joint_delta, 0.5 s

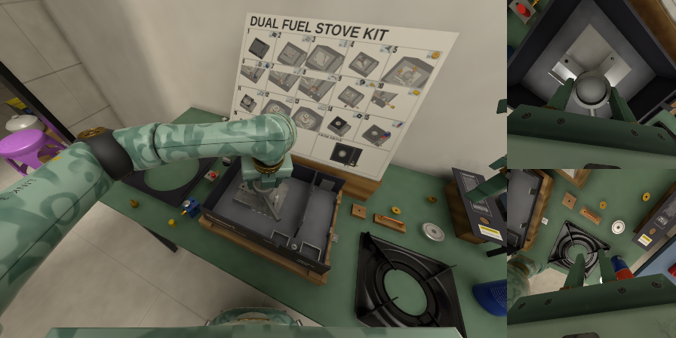R joints 82 93 -60 124 144 -127 57, 336 -431 257, 0 0 -100, 34 -94 0, 24. L joints 84 8 -85 100 105 -119 134, 442 -28 137, 20 1 -98, 8 -100 0, 61. Torso joints 313. Base. Head 0 50. Camera 153 0 544, 64 0 -76, 0 -100 0

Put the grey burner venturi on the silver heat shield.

L470500491492457520483490 B500500500
